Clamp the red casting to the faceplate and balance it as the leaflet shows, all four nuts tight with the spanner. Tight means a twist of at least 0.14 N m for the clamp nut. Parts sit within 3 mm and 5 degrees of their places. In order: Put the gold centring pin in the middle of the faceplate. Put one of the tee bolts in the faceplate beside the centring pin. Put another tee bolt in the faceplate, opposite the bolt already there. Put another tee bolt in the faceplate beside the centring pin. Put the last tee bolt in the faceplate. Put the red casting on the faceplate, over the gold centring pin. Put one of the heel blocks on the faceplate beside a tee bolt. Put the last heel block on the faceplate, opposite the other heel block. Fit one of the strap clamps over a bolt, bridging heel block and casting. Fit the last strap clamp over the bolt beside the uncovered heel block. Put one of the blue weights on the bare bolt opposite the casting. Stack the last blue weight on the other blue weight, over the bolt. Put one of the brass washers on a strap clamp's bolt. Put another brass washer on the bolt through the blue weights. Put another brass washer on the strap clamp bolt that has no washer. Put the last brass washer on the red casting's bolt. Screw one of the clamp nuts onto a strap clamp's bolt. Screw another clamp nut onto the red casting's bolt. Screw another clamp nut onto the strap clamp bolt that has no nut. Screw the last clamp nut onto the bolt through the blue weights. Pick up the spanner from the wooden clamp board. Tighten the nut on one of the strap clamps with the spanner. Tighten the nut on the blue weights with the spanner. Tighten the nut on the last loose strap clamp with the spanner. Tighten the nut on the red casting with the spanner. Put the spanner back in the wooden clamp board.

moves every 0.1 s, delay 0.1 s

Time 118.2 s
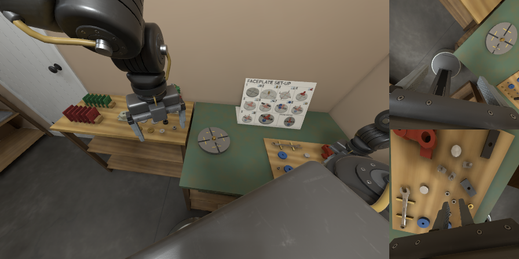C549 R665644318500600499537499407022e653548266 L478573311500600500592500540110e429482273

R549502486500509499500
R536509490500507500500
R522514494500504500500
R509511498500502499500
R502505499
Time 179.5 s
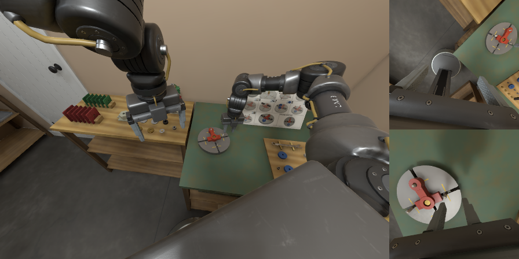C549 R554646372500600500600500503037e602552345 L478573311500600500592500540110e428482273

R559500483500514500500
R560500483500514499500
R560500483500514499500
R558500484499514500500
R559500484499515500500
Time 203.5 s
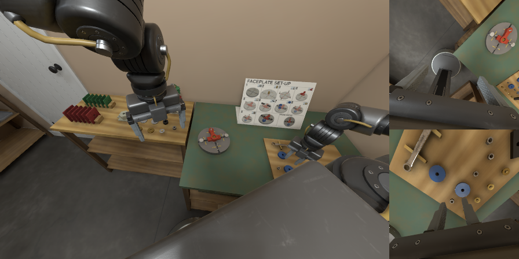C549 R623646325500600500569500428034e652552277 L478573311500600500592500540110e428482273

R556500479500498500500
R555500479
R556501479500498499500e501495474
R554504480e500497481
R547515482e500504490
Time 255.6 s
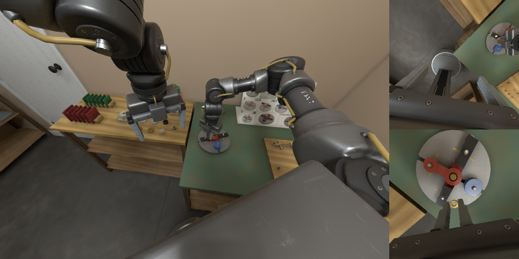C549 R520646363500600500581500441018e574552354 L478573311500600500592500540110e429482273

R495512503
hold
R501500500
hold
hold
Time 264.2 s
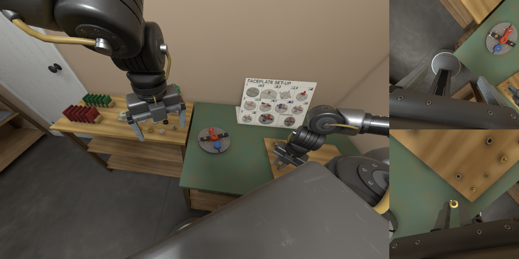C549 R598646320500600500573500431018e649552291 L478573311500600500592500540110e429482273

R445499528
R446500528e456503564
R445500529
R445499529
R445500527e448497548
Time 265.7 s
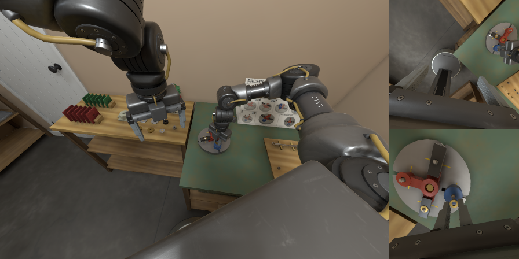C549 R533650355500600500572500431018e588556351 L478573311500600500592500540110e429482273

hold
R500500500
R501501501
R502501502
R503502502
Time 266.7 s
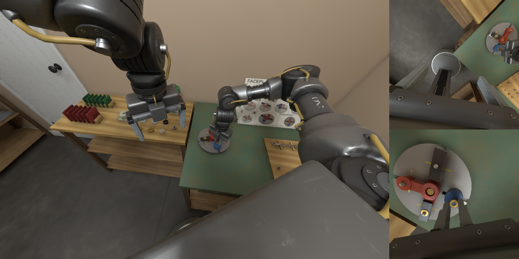C549 R534652356500600500572500431018e589557350 L478573311500600500592500540110e429482273

R500504500
R500505500
R500505500
R500505500
R500503500
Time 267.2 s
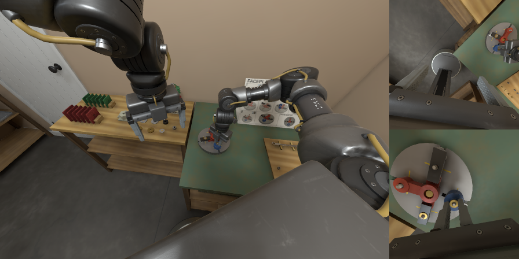C549 R535654357500600500572500431018e589558350 L478573311500600500592500540110e429482273

R500502499
R500501499500500500512
hold
hold
hold
hold
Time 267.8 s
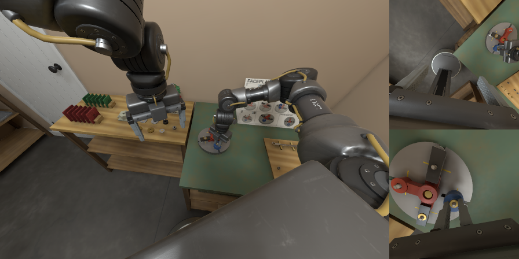C549 R535655356500600500572500431018e588559350 L478573311500600500592500540110e429482273

hold
hold
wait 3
R500492500
R501484500
R506477497
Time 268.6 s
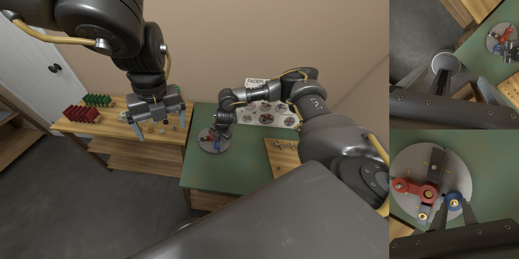C549 R535654356500600500572500431030e589559350 L478573311500600500592500540110e429482273

R515476492
R530483485499501500500e530486489
R544493478
R552499474500502500500
R553500474
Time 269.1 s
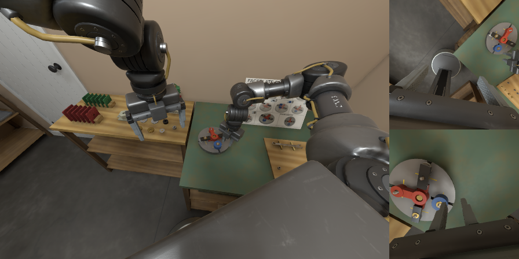C549 R548645350500600500572500430030e601552346 L478572311500600500592500540110e429482273

R552500474
R552500474499501499500
R551500474
R552500474500502500500
R552500474
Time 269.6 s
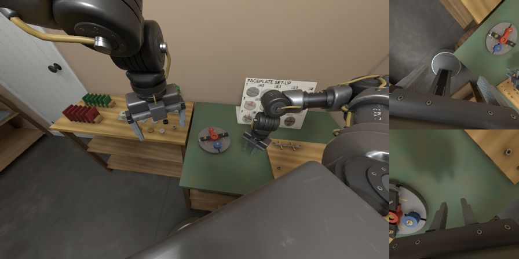C549 R574645337500600500570500429030e626553327 L478572311500600500592500540110e429482273

R552500473
R551500474500501499500
R552500474
R552500474499502500500
R552500474
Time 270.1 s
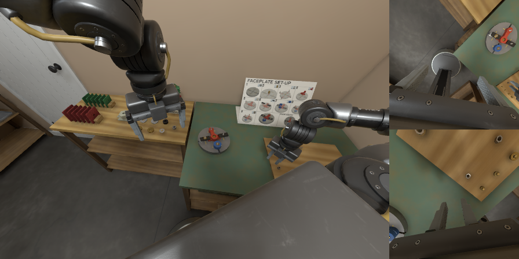C549 R600645324500600500569500427030e646554298 L478572311500600500592500540110e429482273

R552500474500501500500e516486441
R552500474500501499500e510482445
R553500474e507486446
R550503476500501500500
R543514479501501500500
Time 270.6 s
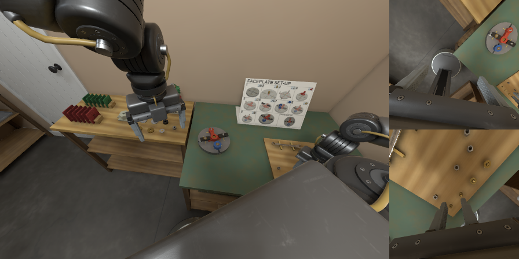C549 R623646312500600499567499426030e653549268 L478573311500600500592500540110e428482273

R535525482
R523530488500501499500
R511526496
R503516499
hold
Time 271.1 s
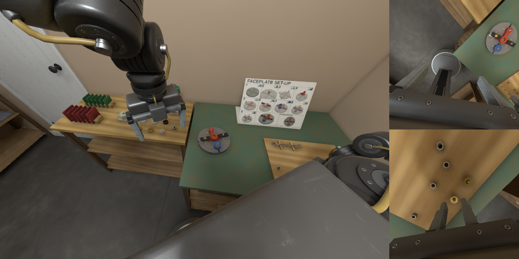C549 R639657305500600500566500425030e653550259 L478573311500600500592500540110e428482273

R499500499
hold
hold
R499505501
R499510500e500507501
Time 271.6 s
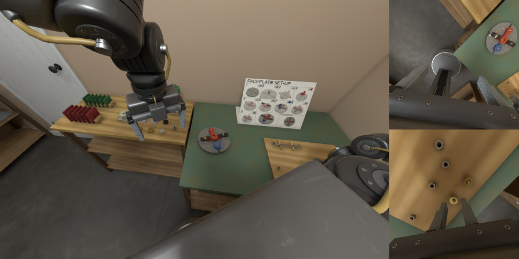C549 R639658305500600500566499425030e654550260 L478573311500600500592500540110e429482273

R499511500
R500509499
R500505500
hold
R499500500
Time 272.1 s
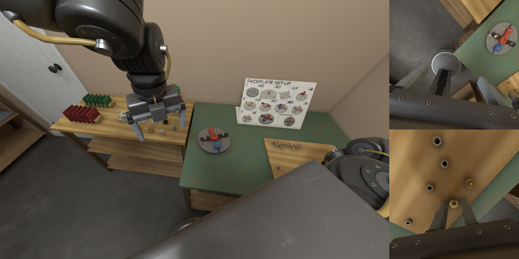C549 R638662305500600500566499425030e654553261 L478573311500600500592500540110e428482273

R499500500500500501470
hold
hold
hold
hold
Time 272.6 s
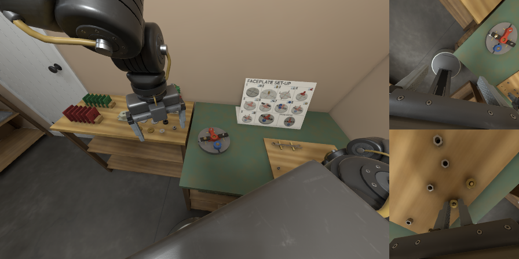C549 R638662305500600500566500425018e654553261 L478573311500600500592500540110e428482273

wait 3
R500494499
R500487499
R499479500500500499500
R497474502
R491472506500500500500
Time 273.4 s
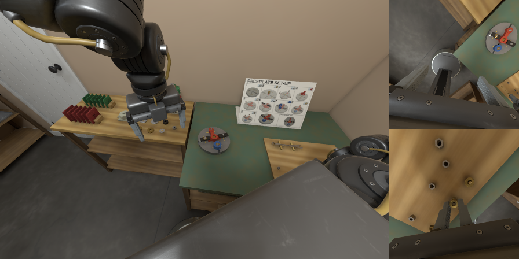C549 R638659305500600500566500425018e653551259 L478573311500600500592500540110e428482273

R483472511e500494503
R473478519e500501517
R464486526
R457494531500501500500
R455498532
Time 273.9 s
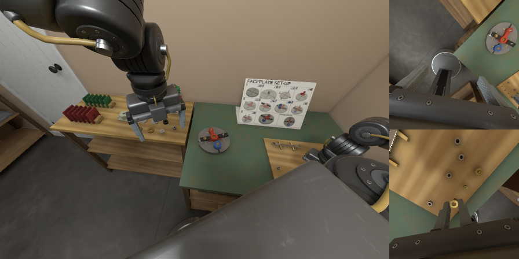C549 R628646312500600500566500425018e653549265 L478573311500600500592500540110e428482274

R453500533
R453500533
R453500533500501500500
R453500532
R454500532
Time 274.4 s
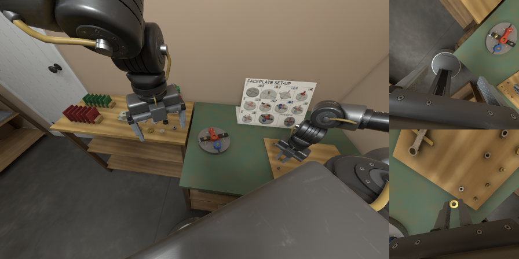C549 R605646328500600500565500424018e648552293 L478573311500600500592500540110e429482273

R453500533
R454499533500501500500
R453499533e464502550
R453500533
R454499533
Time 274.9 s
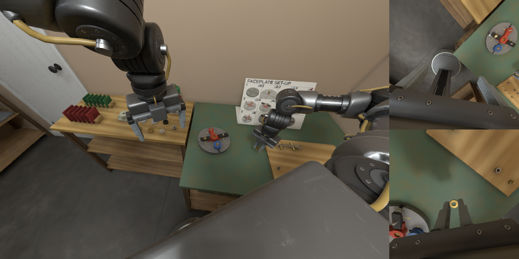C549 R582646345500600500564500423018e632555320 L478573311500600500592500540110e428482273

R454500532500501500500
R453500532e455496537
R453500533e452493535
R454499533
R457501530501501500500
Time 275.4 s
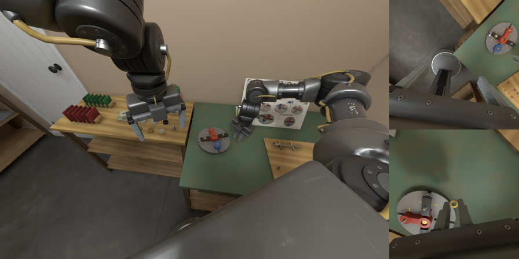C549 R559646361500600499563499422018e610555340 L478573311500600500592500540110e428482273

R462504526
R474509518
R487513509
R496510503
hold
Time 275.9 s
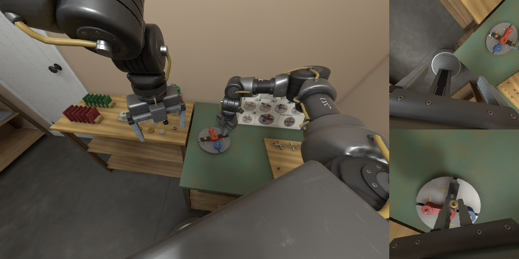C549 R544649372501600500562499422018e594557348 L478574311500600500592500540110e429483273

R500500500
hold
hold
R501501500
R502501501
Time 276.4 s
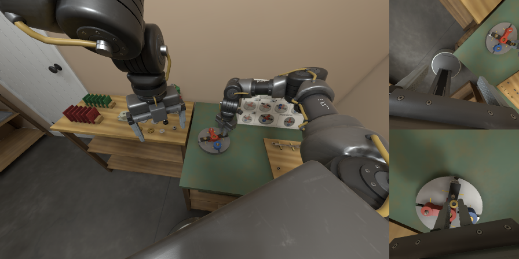C549 R543651372500600500562500422018e593558349 L478573311500600500592500540110e429483274

R503502502
R503502503
R503502502
R503502502
R503503502
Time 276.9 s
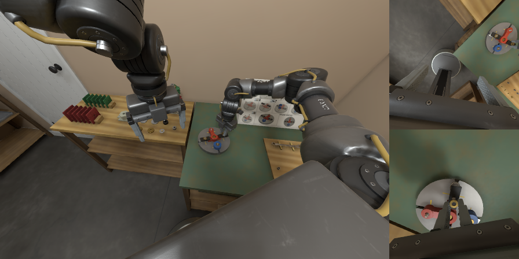C549 R544652373500600500562500422018e594558348 L478573311500600500592500540110e429483274

R502504501
R500504500
R499505500
R499505500
R500505499
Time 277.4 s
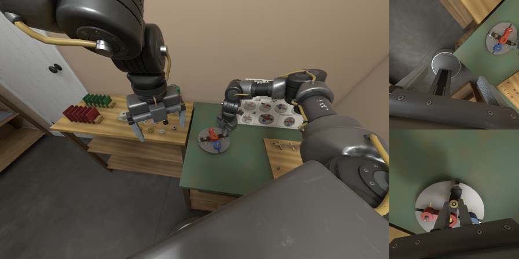C549 R545654374500600500562500422018e593559348 L478573311500600500592500540110e428483274

hold
R500502500
R500501500500500501512
hold
hold
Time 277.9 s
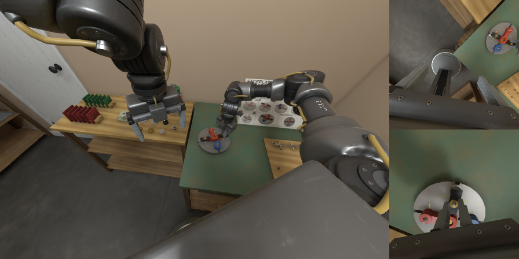C549 R545655374500600500563500422018e593560348 L478573311500600500592500540110e428483274

hold
hold
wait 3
R500492500500500499500
R501484499
R506477496
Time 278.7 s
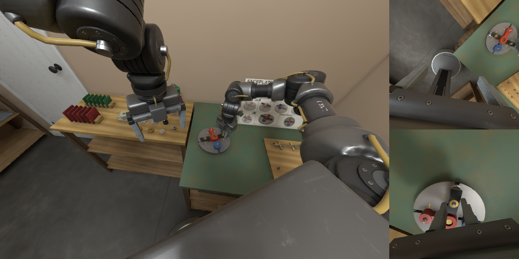C549 R545655374500600500562500422030e594560348 L478573311500600500592500540110e428483274

R514477490
R528483481e530488487
R541493472499501500500
R548499468
R550501467
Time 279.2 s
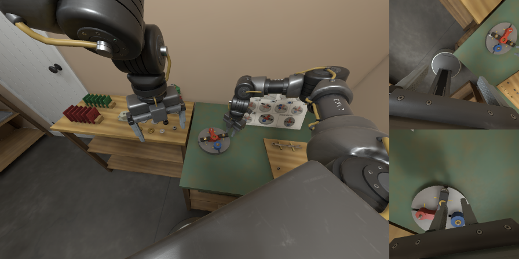C549 R555646367500600500562500422030e606555343 L478574311500600500592500540110e429483274

R549500468
R548500468500501500500
R548499467
R548499467
R549500468
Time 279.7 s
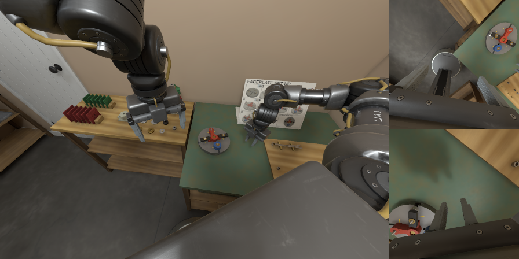C549 R580646351500600500561500421030e629555324 L478574311500600500592500540110e429483274

R549500468
R549500468
R548500468500501500500e527499444
R548500468e523502442
R548500467
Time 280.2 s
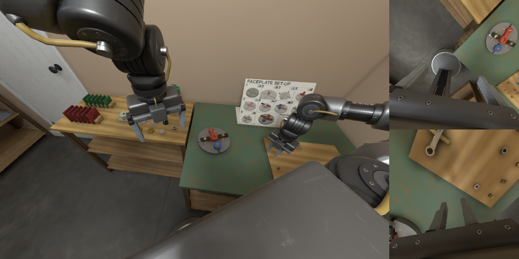C549 R604646335500600500561500421030e646553299 L478574311500600500592500540110e428483274

R548500467e516493445
R549500467
R549499468500501499500
R549500468
R548501468
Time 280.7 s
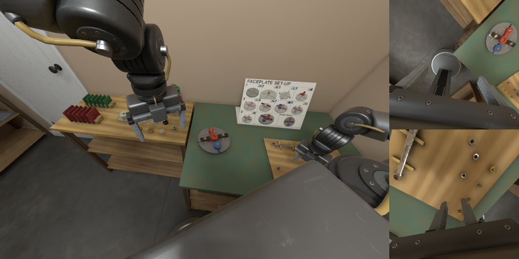C549 R626646320500600500560500420030e653550271 L478573311500600500592500540110e428483274

R548504469500501500500e500497459
R542514472
R533525478
R520529486
R510526494
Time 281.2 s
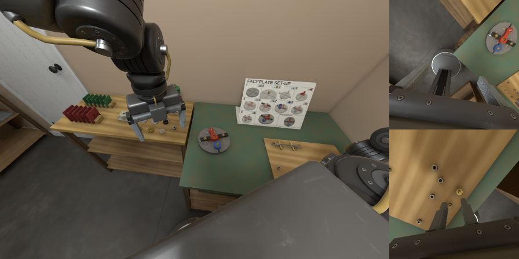C549 R650651305500600500559500419030e653549254 L478573311500600500592500540110e428482274

R503516499
hold
hold
hold
hold
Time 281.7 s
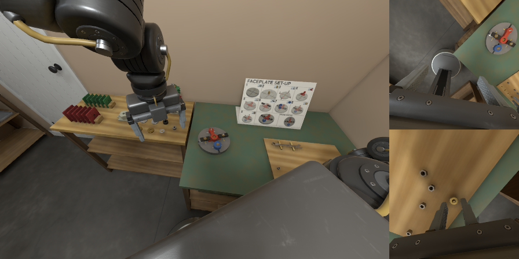C549 R652658303500600500559500419030e653551254 L478573311500600500592500540110e428482273

R499505500
R499510500
R499511500e500508503
R499509500
R500506500
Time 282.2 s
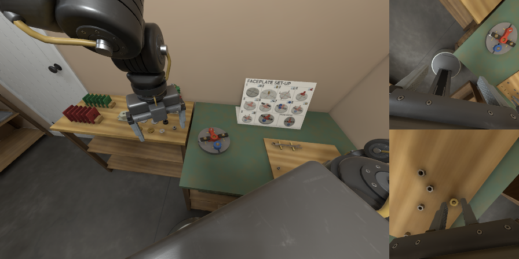C549 R652661303500600500559500419030e653553255 L478573311500600500592500540110e429482273

R500502500
hold
hold
R500499500500500500470
hold
R500500500
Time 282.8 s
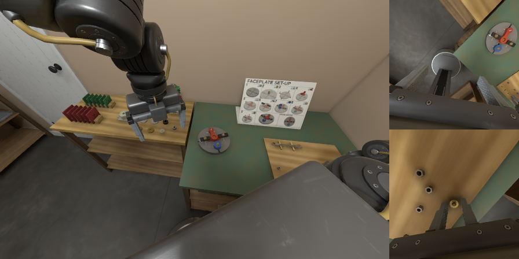C549 R652662303500600500559500419030e653554256 L478573311500600500592500540110e429482273

hold
hold
hold
R499495500
R499488500
R498479500
